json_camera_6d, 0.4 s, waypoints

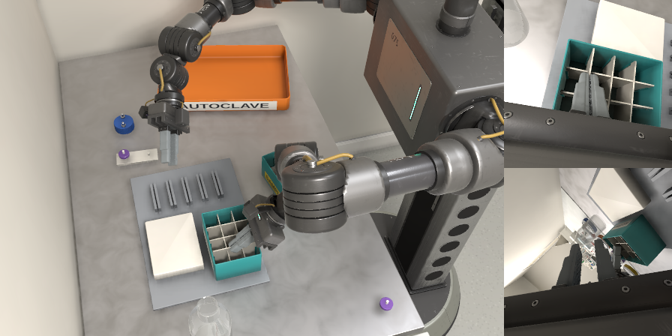R -190 -20 1295, 3 98 -22, 41 19 89, 19. L -36 174 1259, -65 60 47, -26 -75 60, 1. Camera 1174, 0 -62 -78
{"right": {"position": [-0.190, -0.020, 1.295], "rotation": [-0.911, 0.116, 0.396, 0.411, 0.189, 0.892], "gripper": 0.019}, "left": {"position": [-0.036, 0.174, 1.259], "rotation": [-0.713, -0.270, -0.647, -0.261, -0.755, 0.602], "gripper": 0.001}}

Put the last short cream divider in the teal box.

{"right": {"position": [-0.190, -0.021, 1.295], "rotation": [-0.911, 0.116, 0.396, 0.411, 0.189, 0.892], "gripper": 0.019}, "left": {"position": [-0.037, 0.179, 1.266], "rotation": [-0.712, -0.272, -0.648, -0.261, -0.754, 0.603], "gripper": 0.000}}
